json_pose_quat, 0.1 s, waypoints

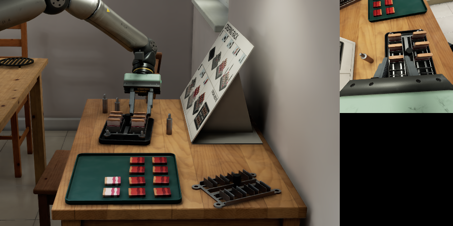R 603 193 59, -6 -71 -71, -100 9 0, 40. Base. Camera 600 -1338 564, 6 95 -31, 100 -5 2
{"arm": {"position": [0.603, 0.193, 0.059], "rotation": [0.283, 0.622, -0.683, 0.259], "gripper": 0.040}, "base": [0.000, 0.000, 0.000]}

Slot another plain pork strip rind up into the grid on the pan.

{"arm": {"position": [0.603, 0.189, 0.086], "rotation": [0.247, 0.608, -0.712, 0.248]}}
